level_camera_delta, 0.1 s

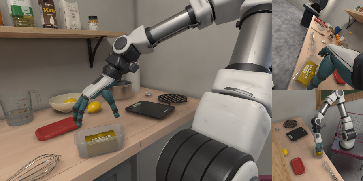R -127 212 470, 0 100 1, -91 0 -42, 96, tips 15 -13 122, 21 107 123, 4 108 125, -12 109 121. Camera 1239, -1 26 97, 100 3 0

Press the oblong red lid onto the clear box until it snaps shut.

R476492518499474500500t500499500i500500500m500500501r500500500
